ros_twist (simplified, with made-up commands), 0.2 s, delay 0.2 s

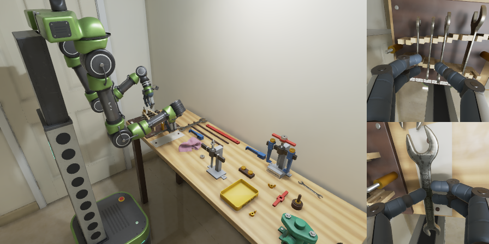R 466 -130 916, 3 22 -97, -5 -97 -22, 7, tips 0 -11 130, 12 13 131, -12 13 131. L 477 124 985, 5 9 -99, -1 -100 -9, 21, tips 0 20 145, 12 -18 146, -12 -19 147. Base. Camera -190 -1183 1679, 51 70 -50, 80 -60 -2

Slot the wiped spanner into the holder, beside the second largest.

right_twist: {linear: {x: 0.038, y: 0.124, z: 0.176}, angular: {x: 0.71, y: -0.60, z: 0.29}}
right_gripper: {position: 0.000}
right_thumb: {thumb_x: 0.000, thumb_y: 0.000, thumb_z: 0.000}
right_index: {index_x: 0.000, index_y: 0.000, index_z: 0.000}
right_middle: {middle_x: 0.000, middle_y: 0.000, middle_z: 0.000}
left_twist: {linear: {x: -0.023, y: -0.063, z: 0.162}, angular: {x: -0.79, y: -0.52, z: -0.27}}
left_gripper: {position: 0.021}
left_thumb: {thumb_x: 0.000, thumb_y: 0.000, thumb_z: 0.000}
left_index: {index_x: 0.000, index_y: 0.000, index_z: 0.000}
left_middle: {middle_x: 0.000, middle_y: 0.000, middle_z: 0.000}
cmd_vel: {linear: {x: 0.000, y: 0.000}, angular: {z: 0.00}}
